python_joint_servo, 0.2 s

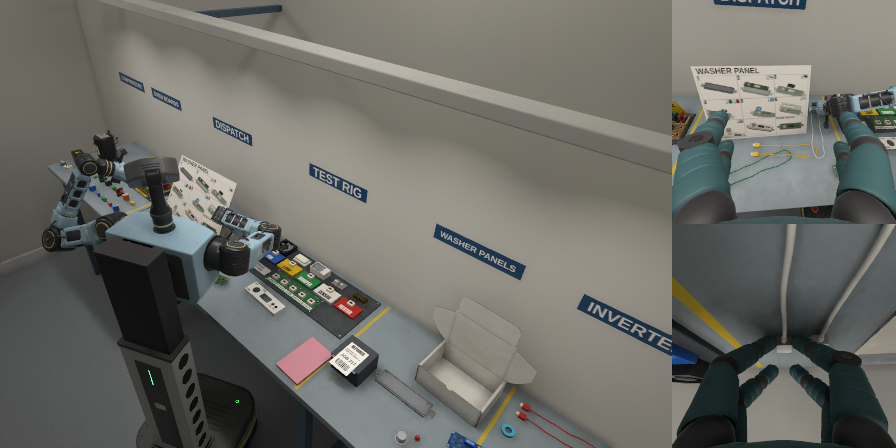R joints 70 4 -90 76 34 -92 14, 564 -15 27, 54 -30 -79, 49 87 0, 14, tips 19 -14 132, 19 15 131, -19 14 131, -19 -14 131. L joints -17 61 73 137 107 -86 96, 362 326 375, 76 -43 -50, -47 -88 5, 112, tips 19 66 131, 19 -66 131, -19 -66 131, -19 66 131. Torso joints 707. Base. Camera -848 -834 1219, 79 23 -57, 31 -95 5
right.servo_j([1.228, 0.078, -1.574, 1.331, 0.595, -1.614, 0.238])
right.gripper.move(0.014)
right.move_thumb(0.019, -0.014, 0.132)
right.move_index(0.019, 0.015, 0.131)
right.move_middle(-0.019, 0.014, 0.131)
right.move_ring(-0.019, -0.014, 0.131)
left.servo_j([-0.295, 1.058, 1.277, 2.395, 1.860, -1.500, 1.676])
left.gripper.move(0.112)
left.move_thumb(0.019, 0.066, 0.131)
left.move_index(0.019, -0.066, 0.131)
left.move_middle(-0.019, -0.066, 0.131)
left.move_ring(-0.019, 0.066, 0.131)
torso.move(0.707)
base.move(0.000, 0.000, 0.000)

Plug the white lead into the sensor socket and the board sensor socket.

right.servo_j([1.226, 0.078, -1.575, 1.331, 0.595, -1.614, 0.240])
right.gripper.move(0.013)
right.move_thumb(0.019, -0.015, 0.130)
right.move_index(0.019, 0.015, 0.130)
right.move_middle(-0.019, 0.009, 0.131)
right.move_ring(-0.019, -0.010, 0.131)
